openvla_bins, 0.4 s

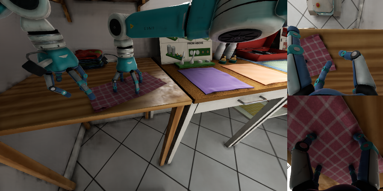R -67 -48 434, 0 80 60, 79 -37 49, 117, tips 0 -65 123, 65 0 123, 0 65 123, -65 0 123. L -222 -17 310, 0 79 61, -53 52 -67, 29, tips 0 21 123, 96 0 108, 0 -21 123, -96 0 109. Base. Head -11 37. Camera 996, 0 -80 -60

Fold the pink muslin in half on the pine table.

129 127 130 128 118 121 234 128 128 128 128 128 128 128 128 128 128 128 128 128 128 128 128 128 128 59 128 128 128 128 128 128 128 128 128 128 128 128 128 128 128 128 128
